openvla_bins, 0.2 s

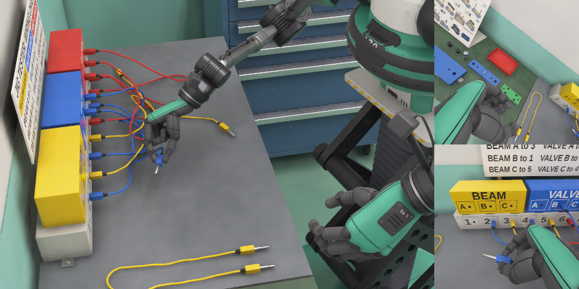R -125 27 1324, -5 100 7, -98 -6 18, 1, tips 15 36 124, 16 59 125, 7 45 63, -10 42 56, -22 41 51. L 155 101 860, -46 3 89, 54 -78 31, 25, tips 15 -26 124, 21 -67 126, 4 -67 125, -12 -68 122, -27 -69 109. Base. Camera 939, -3 -78 -62

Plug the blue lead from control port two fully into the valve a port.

114 115 139 130 164 157 0 128 128 128 128 128 128 128 128 128 128 128 128 128 128 128 128 128 128 128 128 128 68 128 128 128 128 128 128 128 128 128 128 128 128 128 128 128 128 128 128
